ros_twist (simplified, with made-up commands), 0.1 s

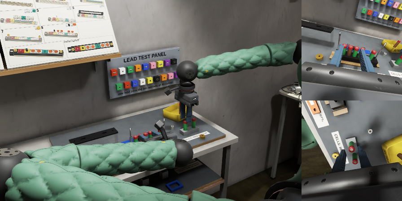R 723 -213 93, 0 1 -100, 98 -18 0, 31. L 690 24 106, 97 -18 -17, -18 -98 0, 41. Camera -70 626 656, 72 -58 -39, -64 -77 -3

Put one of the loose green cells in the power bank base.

right_twist: {linear: {x: 0.000, y: 0.004, z: -0.051}, angular: {x: 0.00, y: 0.00, z: 0.00}}
right_gripper: {position: 0.031}
left_twist: {linear: {x: 0.000, y: 0.000, z: 0.000}, angular: {x: 0.00, y: 0.00, z: 0.00}}
left_gripper: {position: 0.041}
